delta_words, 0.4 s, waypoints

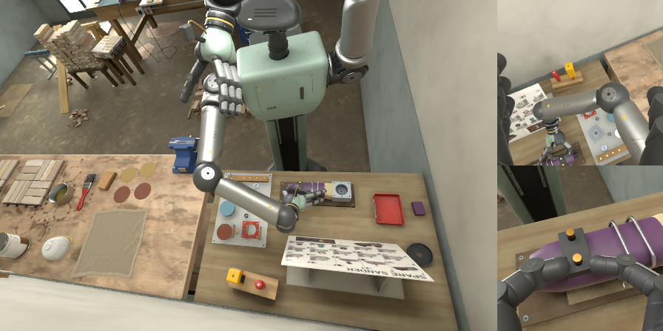R 18 999 429, 28 56 78, 94 -1 -33, 16, tips 0 -18 129, 23 100 131, 0 16 130, -23 98 133. L -176 380 394, -34 61 -71, -83 15 53, 126, tips 0 76 145, 23 -74 147, 0 -74 147, -23 -74 147. Base. Camera 1087, -18 85 49, 98 21 0

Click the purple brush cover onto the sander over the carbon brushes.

R right 6 up 51 near 5 tipnear 5 ccw 9 tipleft 1 open 1t500499500i500502498m500500500r500504496 L left 1 B500500500
